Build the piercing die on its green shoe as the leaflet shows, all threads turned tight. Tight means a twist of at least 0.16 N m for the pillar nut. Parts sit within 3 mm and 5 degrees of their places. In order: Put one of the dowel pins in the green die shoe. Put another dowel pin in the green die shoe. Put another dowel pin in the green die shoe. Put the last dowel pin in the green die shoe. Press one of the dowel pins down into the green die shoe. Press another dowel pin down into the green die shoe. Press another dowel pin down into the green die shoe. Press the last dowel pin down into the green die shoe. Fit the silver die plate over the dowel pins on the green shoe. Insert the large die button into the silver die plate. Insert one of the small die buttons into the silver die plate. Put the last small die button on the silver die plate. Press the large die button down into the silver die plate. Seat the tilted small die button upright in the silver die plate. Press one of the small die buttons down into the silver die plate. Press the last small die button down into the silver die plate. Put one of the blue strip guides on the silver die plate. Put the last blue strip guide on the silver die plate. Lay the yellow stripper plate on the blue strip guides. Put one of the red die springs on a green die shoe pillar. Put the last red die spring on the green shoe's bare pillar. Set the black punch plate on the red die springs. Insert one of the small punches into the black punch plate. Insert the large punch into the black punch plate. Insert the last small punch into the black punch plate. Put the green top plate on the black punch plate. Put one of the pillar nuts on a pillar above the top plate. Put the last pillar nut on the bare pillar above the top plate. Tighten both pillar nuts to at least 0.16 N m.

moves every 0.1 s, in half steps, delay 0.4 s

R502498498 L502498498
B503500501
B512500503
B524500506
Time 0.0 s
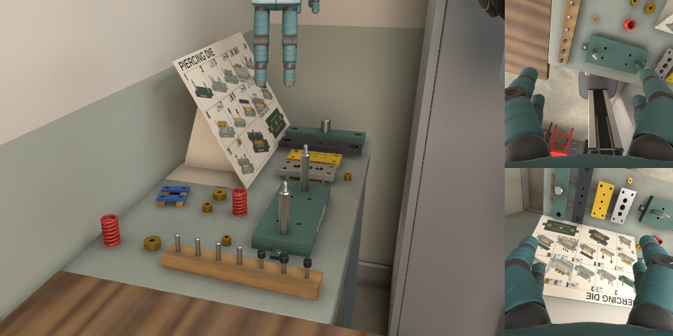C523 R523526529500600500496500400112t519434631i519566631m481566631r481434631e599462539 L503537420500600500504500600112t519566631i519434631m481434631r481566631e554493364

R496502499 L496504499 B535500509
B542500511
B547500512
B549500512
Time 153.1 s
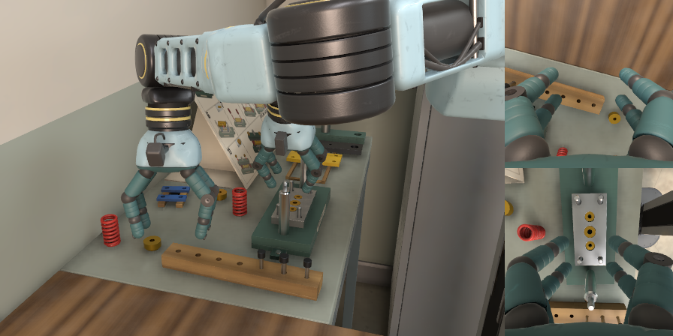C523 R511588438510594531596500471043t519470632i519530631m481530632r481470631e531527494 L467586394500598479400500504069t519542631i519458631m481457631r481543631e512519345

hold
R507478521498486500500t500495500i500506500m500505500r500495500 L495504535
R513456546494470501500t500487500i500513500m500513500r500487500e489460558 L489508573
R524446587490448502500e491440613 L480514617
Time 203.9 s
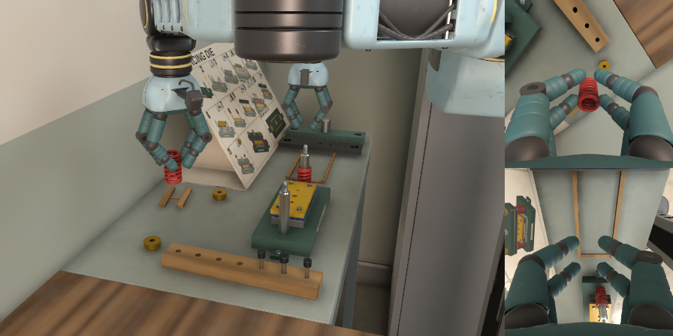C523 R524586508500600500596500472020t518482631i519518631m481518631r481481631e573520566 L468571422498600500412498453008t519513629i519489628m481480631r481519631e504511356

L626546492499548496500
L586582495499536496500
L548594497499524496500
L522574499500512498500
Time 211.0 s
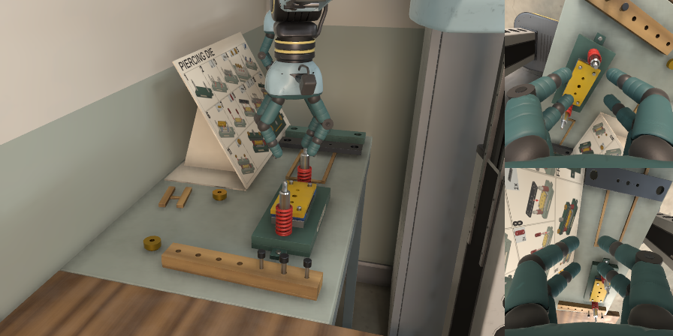C523 R510560517500600499600500490020t518482631i519518631m481518631r481481631e547494582 L510570428500600497401500484038t519527631i519473631m481473631r481527631e524493357

hold
hold
hold
hold
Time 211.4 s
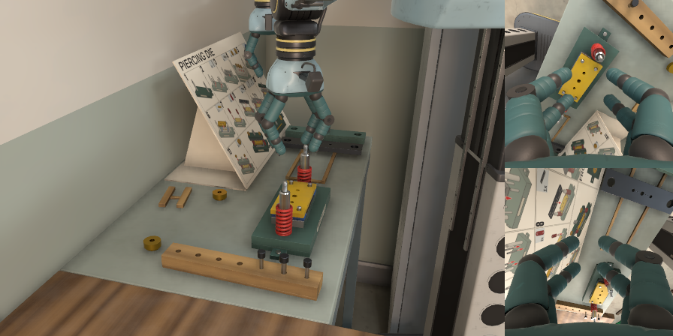C523 R502560519500600500600500500020t518482631i519518631m481518631r481481631e532494588 L511570431501600497403500474038t519527631i519473631m481473631r481527631e533493362

hold
hold
hold
R526520508500476500500t500492500i500508500m500508500r500492500 L493508471498500498500t500496500i500505500m500505500r500495500
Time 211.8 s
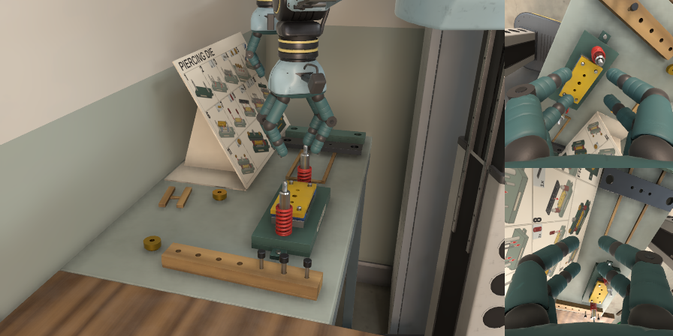C523 R503559518500600500600500500020t518482631i519518631m481518631r481481631e533494588 L511570430500600497403500474038t519527631i519473631m481473631r481527631e533493362

R550544523500450500500t500481500i500519500m500519500r500482500 L481520444494500499500
R579574538500420500500i500517500r500483500 L470534410490500498500t500496500i500505500m500505500r500495500
R597592548500402500500 L464542386488502498500t500496500i500505500m500505500r500495500
R609606552500390500500 L457546369485502496500t500496500i500504500m500505500r500496500
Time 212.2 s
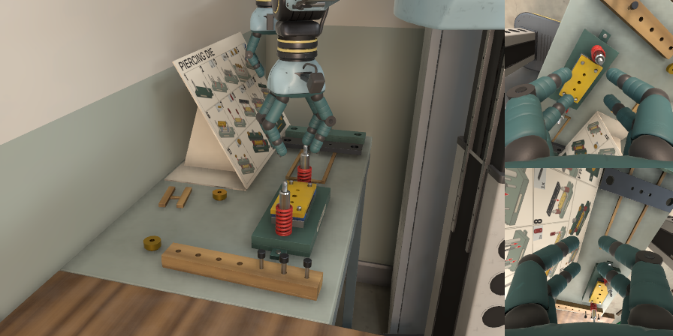C523 R503559519500600500600500500021t518481631i519519631m481518631r481481631e533494588 L511570430500600497403500474038t519527631i519473631m481473631r481527631e533493362

R611610551500386500500 L456548363483502497500t500499500i500502500m500501500r500499500
R605612548500388500500 L457546367483502497500t500490497i500517494m500516494r500484494
R594608544500396500500e545516515 L458544377484502499500t500498500i500501500m500501500r500499500e517500493
R572596533502418500500 L466536396486502498500t500491497i500514495m500514495r500486495
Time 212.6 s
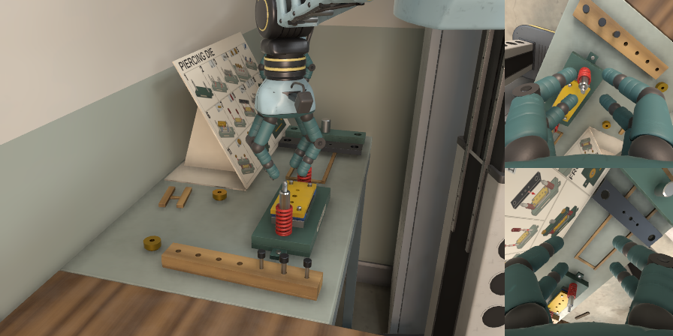C523 R515572525500600500590500543056t518463631i519535631m481536631r481464631e541497593 L506575416502600492403500475026t519522631i519479631m481479631r481521631e539493358

R548578523500440500500 L473528419t500503501i500493502m500494502r500506502
R526548512500466500500 L484516452492502499500t500503502m500494502r500506502
Lt500505502
R504506501 L499500494
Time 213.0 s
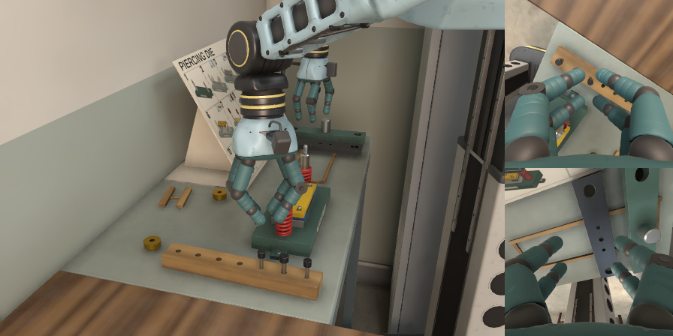C523 R532590533500600500547500588057t518463631i519536631m481537631r481463631e552501598 L499583394504599484403500476012t519516630i519487629m481487629r481513629e545494354

hold
hold
hold
hold
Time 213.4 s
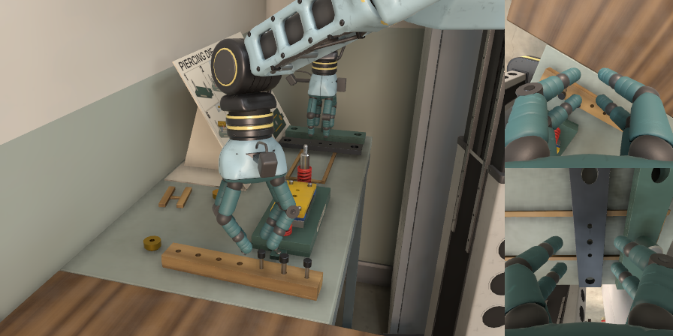C523 R536598535500600500528500596057t518463631i519536631m481537631r481463631e553503598 L496586386505598480403500477019t519518631i519483631m481483631r481517631e545494354

R502514500
R502530502
R502544502
R501546504
R502544502
R502540502500500502500
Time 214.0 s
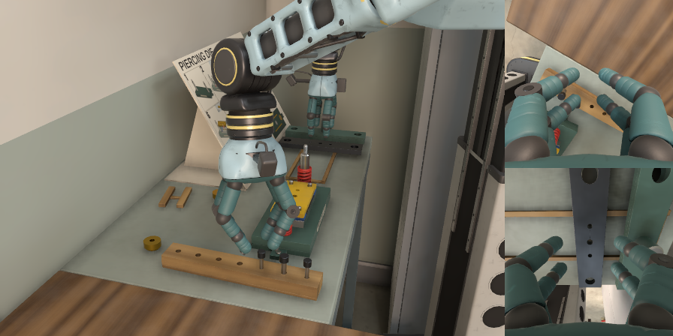C523 R536599535500600500528500596057t518463631i519536631m481537631r481463631e552503597 L496586385505598480403500477021t519519631i519482631m481482631r481518631e545494354

R504526499
R502514500
hold
hold
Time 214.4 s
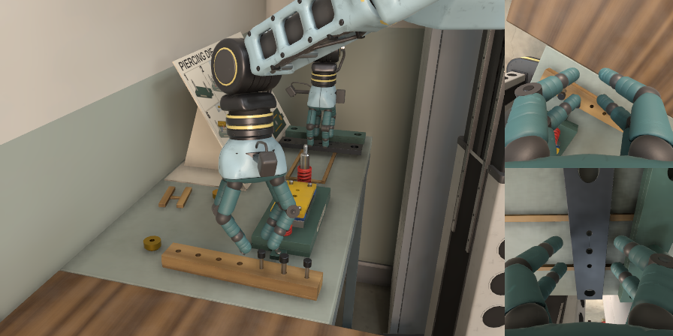C523 R536606535500600500529500596057t518463631i519536631m481537631r481463631e549506595 L496586385505598480403500477021t519519631i519482631m481482631r481518631e545494354

hold
Rt500506500i500494500m500494500r500506500
Rt500503500i500496500m500496500r500504500
Rt500513498i500481497m500481497r500519497
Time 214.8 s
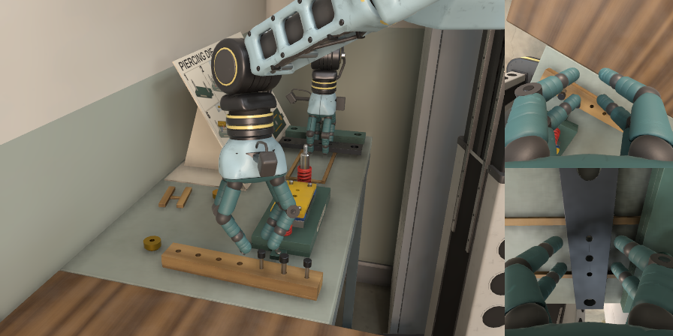C523 R536610535500600500528500596057t518463631i519536631m481537631r481463631e548508594 L496586385505598480403500477021t519519631i519482631m481482631r481518631e545494354

Rt500505500i500495500m500495500r500505500
Rt500505500i500501500m500501500r500501500
R502498500t500508498i500486497m500486497r500514497
Rt500520494i500468489m500468489r500531489
Rt500529488i500455477m500455477r500543478
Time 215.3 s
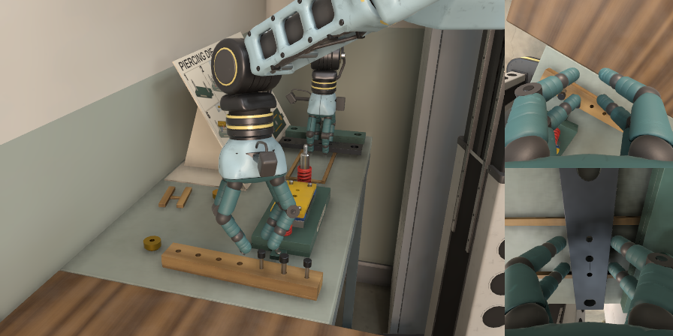C523 R536610535500600500529500596045t518469631i519530631m481530631r481470631e548508594 L496586385505598480403500477021t519519631i519482631m481482631r481518631e545494354

Rr500543478
R502494500
R502484498i500457478m500457478
R498456486
R493424469500502500500
R481404428500506500500e456488481
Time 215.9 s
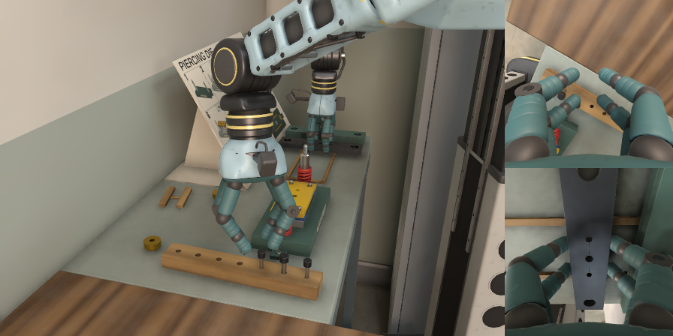C523 R536610535500600500528500596039t518473630i519528631m481528631r481473631e548508594 L496586385505598480403500477021t519519631i519482631m481482631r481518631e545494354

R469394392500512500500e417502450
R456402359500520500500e382516417
R448414346500528500500e374522394
R443426341500538500500e379526375
